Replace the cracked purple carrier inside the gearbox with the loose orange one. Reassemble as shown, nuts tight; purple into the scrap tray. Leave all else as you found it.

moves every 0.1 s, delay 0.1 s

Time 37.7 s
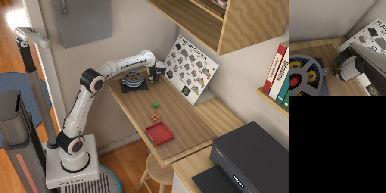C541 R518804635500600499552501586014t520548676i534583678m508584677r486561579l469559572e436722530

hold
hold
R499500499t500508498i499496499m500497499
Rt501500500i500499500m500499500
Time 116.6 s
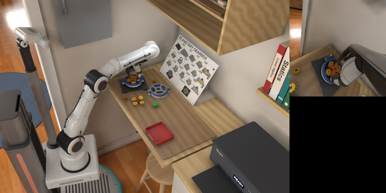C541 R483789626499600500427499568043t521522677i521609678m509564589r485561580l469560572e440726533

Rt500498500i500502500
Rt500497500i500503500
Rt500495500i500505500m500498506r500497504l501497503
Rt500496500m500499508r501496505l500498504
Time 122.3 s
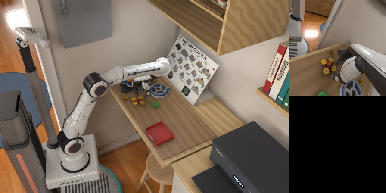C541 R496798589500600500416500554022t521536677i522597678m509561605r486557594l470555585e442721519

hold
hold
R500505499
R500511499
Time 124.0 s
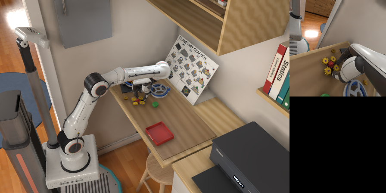C541 R496804589500600500416500554014t521541677i522592678m509562605r486557593l470555584e442722520

Rm500500495r500500496l501501496
Rm500500495r500500496
Rm500500496r500501496l500501497
R499494498m500500496r500501496l500500497
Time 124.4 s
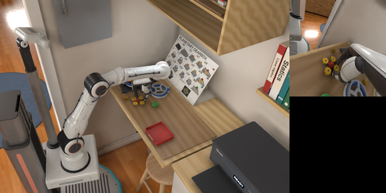C541 R496804589500600500416500554013t521542676i522591678m509562598r486557587l470557579e442722520

R499486498m500500496r500501496l500501497
R499477503
R497471512500502500500m500501496r499501497l500501497
R495471523500505500500
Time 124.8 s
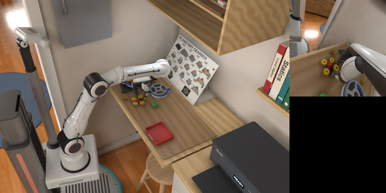C541 R496798590500600500416500554013t521542676i522591678m509561593r486558583l470558575e442721520

R493475533500508500500m500502498r499502498l500501498
R491479540500509500500
R491482543500509499500
R491485543501509499500m500501499r500502499
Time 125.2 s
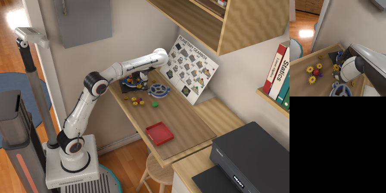C541 R493787604499600499422500562014t521542676i522591678m509563590r486560580l469559573e442723524

R490488545502510500500
R491493542502510500500
R492501538502509499500
R494508528502506499500
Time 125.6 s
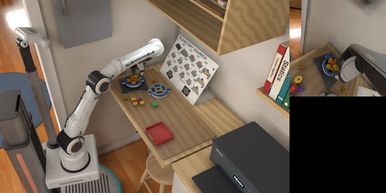C541 R490783623499600498432501573014t521542676i522591678m509564589r486561580l469559573e443727532

R497512515
R499511504502501499500
hold
hold
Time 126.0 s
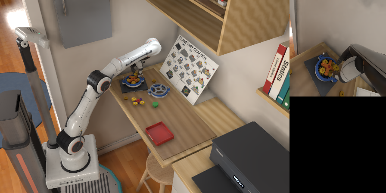C541 R488787631500600498436501577014t521542676i522591678m509564589r486561580l469559573e443729536

hold
hold
hold
R500499499500501500500
R500499499500504500500
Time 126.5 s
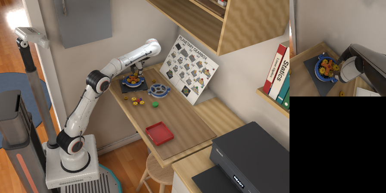C541 R488787631500600499436501577014t521542676i522591678m509564589r486561580l469559573e442728535

R500500499501506500500
R499499499501507500500
R500499499500506500500
R499501499500504500500
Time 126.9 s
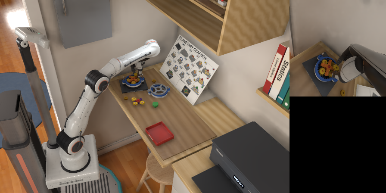C541 R488788631500600500442500582014t521542676i522591678m509564589r486561580l469559573e440726533

R499503499
R499503498
R500502499
R500502499t502508498
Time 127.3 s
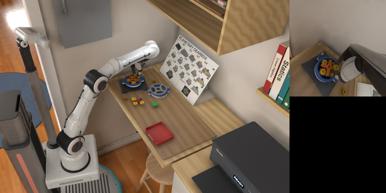C541 R488789631500600499445500584014t521542676i522591678m509564589r486561580l469559573e440725532

R499503499
hold
hold
hold
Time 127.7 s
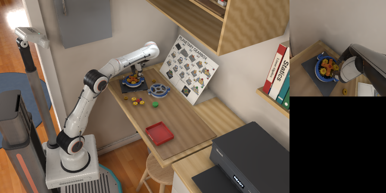C541 R488791631500600499445500584014t522542676i522591678m509564589r486561580l469559573e440725532

Rt501504499i500496499
Rt499500500i500499500
Rt500499500i500501500
Rt500499500i500502500
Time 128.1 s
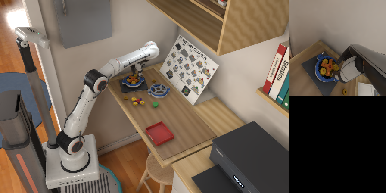C541 R488790631500600499445500584015t521541677i522592678m509564589r486561580l469559573e440725532

Rt500498500i500502500
Rt500497500i500503500
Rt500496500i500503500m500499502r500499502l500499502
Rm500499508r500500505l500500504
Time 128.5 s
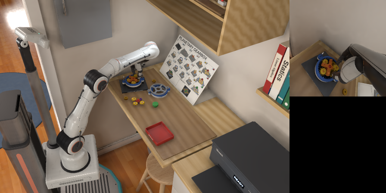C541 R488790631500600499445500584020t521538677i522595678m509564589r486561580l469559573e440725532

Rm500499508r500497508l500499505
Rm500500507r500499504l502496506
Rm499501505r500496506l501496505
Rm500500503r500497505l501499505
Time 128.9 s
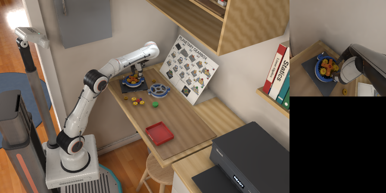C541 R488790631500600499445500584022t521536677i522597678m509563598r486559587l470556579e440725532

R500493499m500500503l500501504
R500484499m500500503r500500503l501500503
R499480489500498500500m500500503r500501502
R499483472500494500500m500500503
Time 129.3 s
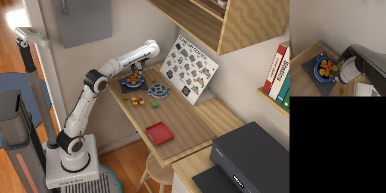C541 R488786631500600500445500583022t521536677i522597678m509563602r486556593l470556584e440726532

R499491458500491500500
R499500451500490500500m500499502
R499508448499490500500
R499513448499489500500
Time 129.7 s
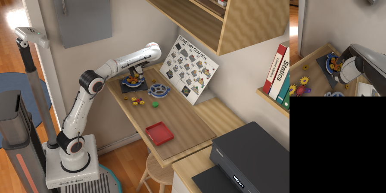C541 R488784613501600501434500575022t521536677i522597678m509562604r486557593l470555585e436720524

R499515449498489501500m499500501
R499516448498489501500
R499515451498489501500
R499516452498490501500
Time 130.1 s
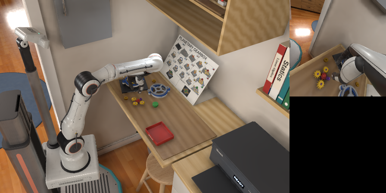C541 R488791591501600502423500564022t521536677i522597678m509562605r486557593l470555585e432716515

R499516462498492501500
R499514477498495501500
R500511489
R500506495498499500500
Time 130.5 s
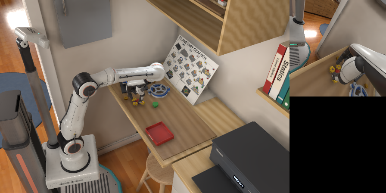C541 R488797577500600502417499556022t521536677i522597678m508562605r486557593l470555585e431714511

hold
hold
R499505499
R498511499
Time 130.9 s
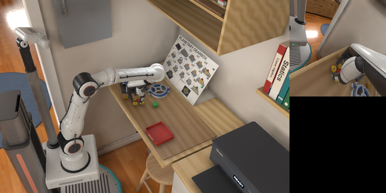C541 R488799577500600500417500555022t521536677i522597678m508562605r486557593l470555585e431714511

R499512499
R499509499500499500500
R499505499
R499501499500500500500
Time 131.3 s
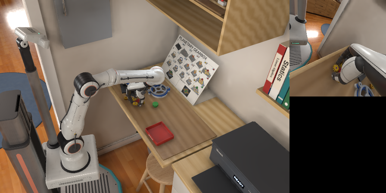C541 R488804577500600500416500555022t521536677i522597678m508562605r486557593l470555585e432715512

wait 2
Rt500503500i499496500
Rt500505500i499494500
hold
R500499499t500504500i500493499
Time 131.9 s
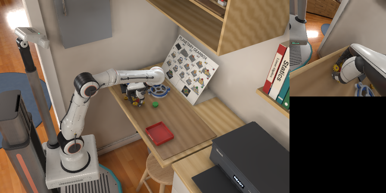C541 R488804577500600500416500555017t521540677i521594679m508562605r486557593l470555585e432715512

Rt500501500i500496499
Rt501505499i501493498m500500498r500501498l500501498
Rt501508498i501492498m500499495r500500496l501500496
Rr500500496l501501496
